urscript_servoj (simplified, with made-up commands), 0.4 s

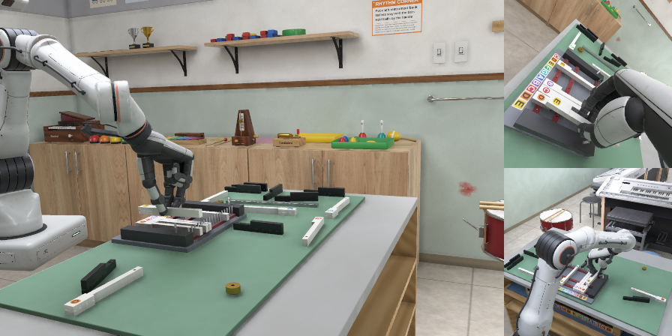R joints 29 18 97 16 86 -140, 577 -126 106, 8 0 -100, 36 93 3, 7, tips 21 53 176, 34 81 178, 9 82 178, -15 61 79, -31 59 72. Torso joints 385. Base. Camera 999 -1211 387, -19 97 -17, 98 18 -4
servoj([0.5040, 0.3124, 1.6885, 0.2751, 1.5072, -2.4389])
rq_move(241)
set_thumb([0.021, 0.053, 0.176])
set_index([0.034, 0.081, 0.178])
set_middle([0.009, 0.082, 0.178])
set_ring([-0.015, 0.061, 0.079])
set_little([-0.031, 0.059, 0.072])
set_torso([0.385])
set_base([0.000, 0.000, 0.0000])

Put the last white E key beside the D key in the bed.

servoj([0.5038, 0.3228, 1.7246, 0.2183, 1.5753, -2.5556])
rq_move(255)
set_thumb([0.023, 0.072, 0.170])
set_index([0.032, 0.072, 0.174])
set_middle([0.008, 0.072, 0.173])
